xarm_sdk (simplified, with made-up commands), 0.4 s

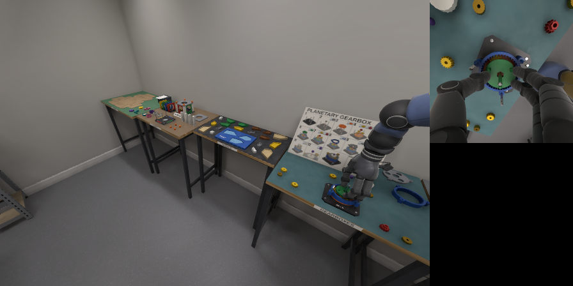R 471 -673 71, -1 1 -100, -90 44 1, 42, tips 0 -33 176, 15 32 178, -15 31 178. Base. Camera 140 -24 615, 82 -15 -56, -18 -98 -1
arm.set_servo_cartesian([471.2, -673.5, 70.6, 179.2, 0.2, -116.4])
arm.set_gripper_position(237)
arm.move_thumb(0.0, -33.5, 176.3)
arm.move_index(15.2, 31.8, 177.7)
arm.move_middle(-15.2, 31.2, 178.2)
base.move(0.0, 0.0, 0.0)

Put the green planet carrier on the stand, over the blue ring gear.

arm.set_servo_cartesian([472.1, -673.4, 69.0, 179.1, 0.2, -116.4])
arm.set_gripper_position(154)
arm.move_thumb(0.0, -3.5, 164.4)
arm.move_index(15.2, 8.8, 170.7)
arm.move_middle(-15.2, 7.1, 170.2)
base.move(-0.1, 0.0, 0.0)
